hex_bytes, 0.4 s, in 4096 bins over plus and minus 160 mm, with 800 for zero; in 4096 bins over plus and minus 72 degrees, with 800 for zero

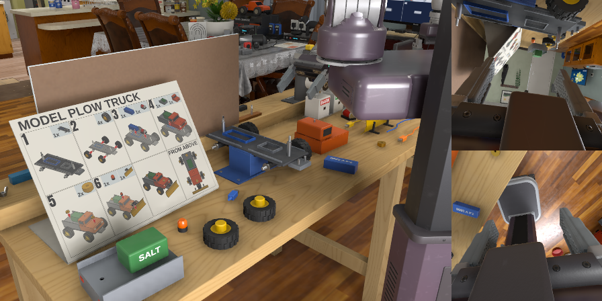R 563 261 1114, 0 100 0, 100 0 1, 94. L 195 319 1147, -59 54 -60, 72 1 -70, 92. Base. Camera 1329, -1 40 91, 100 2 0

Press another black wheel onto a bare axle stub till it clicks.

8018088018008008000008018027FD80080080005B855707913
